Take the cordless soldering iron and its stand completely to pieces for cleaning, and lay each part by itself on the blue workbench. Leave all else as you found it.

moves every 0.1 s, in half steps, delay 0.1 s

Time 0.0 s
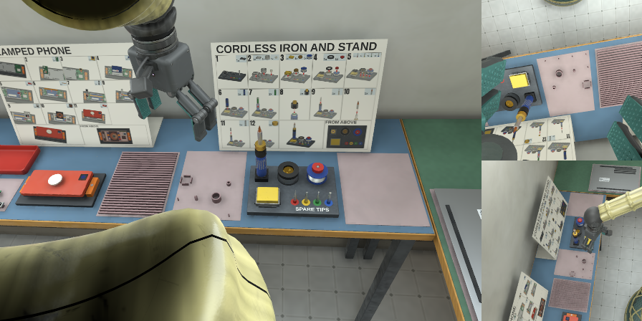C548 R464604369500600500415500552112e486503260

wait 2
R500502500e508502504
R502506499497502500500e523504510
R503508498496502501500e538506516
R503510498496504501500e552508520
R506512498494506499500e565512525
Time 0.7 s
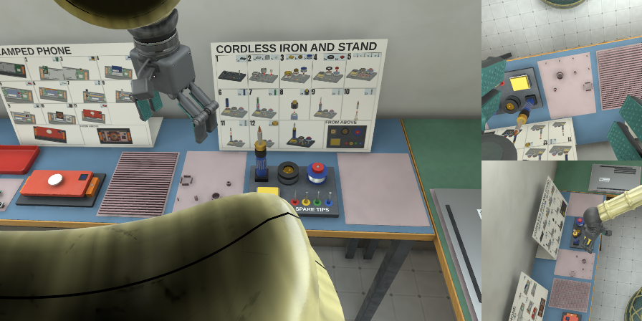C548 R465606369500600498416501554112e494505262

R509514498494506499500e576518529
R514514502497506500500e586524532
R515512503497508500500e592530532
R519510505497510500500e596534534
R522510508500512500500e596540531
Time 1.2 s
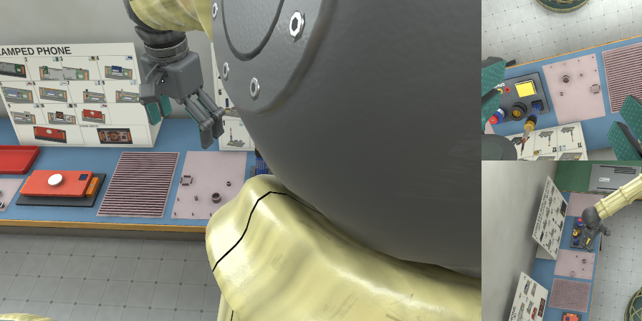C548 R469609369501600494420504560112e516511271

R524508511503512500500e593542528
R526506510503512500500e588544525
R527504512504512499500e580542521
R526504513504512499500e569542517
R523502513504512502500e558536513
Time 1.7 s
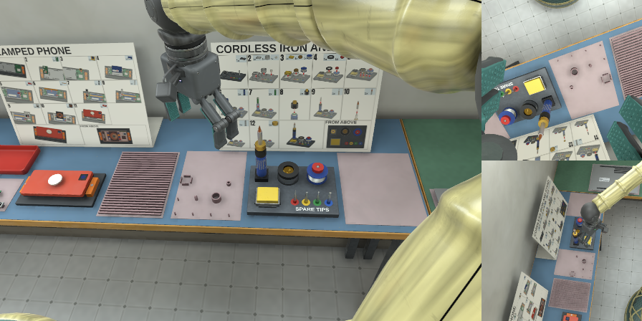C548 R476611372501600498427502569112e538523277

R520502510504510502500e546530510
R515502506503506500500e533522507
R508502504502504499500e519514505
hold
hold
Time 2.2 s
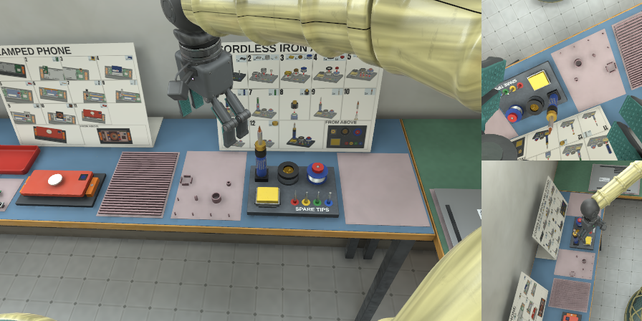C548 R479611374500600500431500573112e546528278

hold
R512510516500520500500
R526524533500544500500
R537534547500560500500e475496517
R543538555500570500500e473498524
R547540560500576500500e468496528
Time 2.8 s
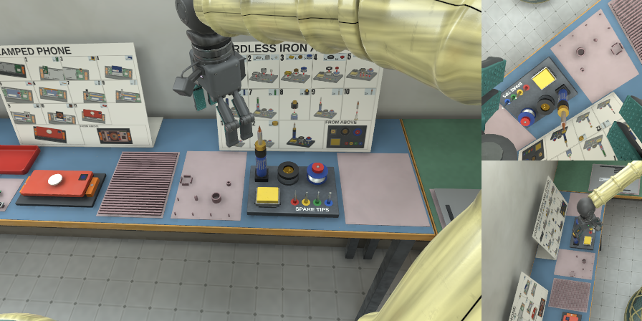C548 R486617381500600500460500592112e541527282

R547540560502578499500e462496530
R546540558502576499500e461500531
R543540555502574499500e460502534
R535540544502564499500e465502533
R523536530502548499500
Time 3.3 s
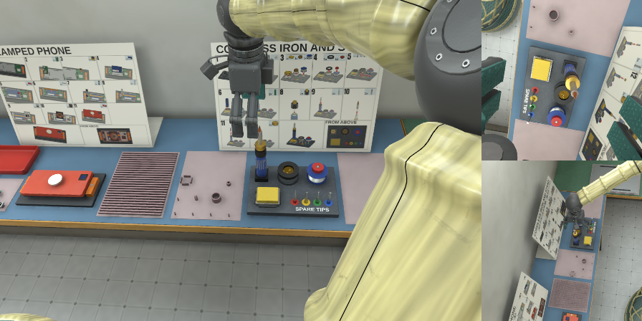C548 R498628396500600500529500596112e532527291

R511522514502526499500
hold
hold
R500500500500500500500
R500504500500500500460
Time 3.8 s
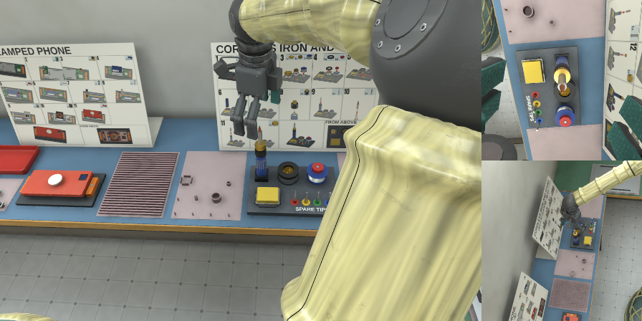C548 R500631399500600500545500590112e529527293

R500522500500500500460
R500544500500500500460
R502564499500500500460e506520523
R503572500500500500460e508522527
R503562500500500500465e506520523
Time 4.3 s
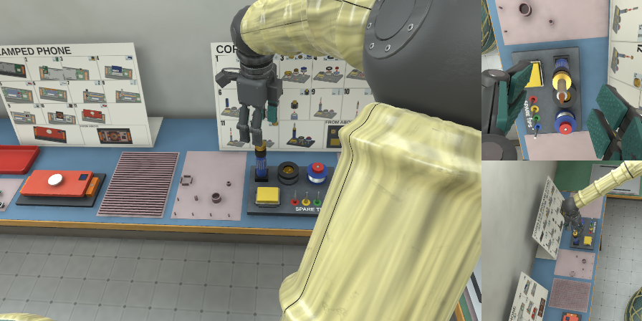C548 R501642399500600500545500589061e530531298

R500544500
R499522498
R499506498
hold
hold
